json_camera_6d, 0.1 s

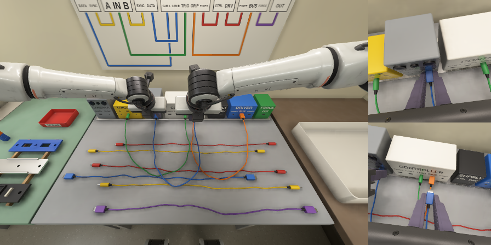R 40 -20 540, 0 20 98, 100 0 0, 17. L -129 -33 634, 1 22 98, 100 0 -1, 18. Base. Head 0 48. Camera 499, 0 -67 -74
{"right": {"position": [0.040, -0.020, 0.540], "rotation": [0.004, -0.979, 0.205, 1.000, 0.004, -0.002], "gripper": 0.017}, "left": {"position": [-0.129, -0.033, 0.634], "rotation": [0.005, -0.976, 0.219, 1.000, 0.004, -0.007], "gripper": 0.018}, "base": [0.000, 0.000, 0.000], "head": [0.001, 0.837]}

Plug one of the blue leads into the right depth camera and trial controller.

{"right": {"position": [0.040, -0.020, 0.541], "rotation": [0.004, -0.979, 0.205, 1.000, 0.004, -0.002], "gripper": 0.000}, "left": {"position": [-0.129, -0.034, 0.635], "rotation": [0.005, -0.976, 0.217, 1.000, 0.004, -0.006], "gripper": 0.032}, "base": [0.000, 0.000, 0.000], "head": [0.002, 0.837]}
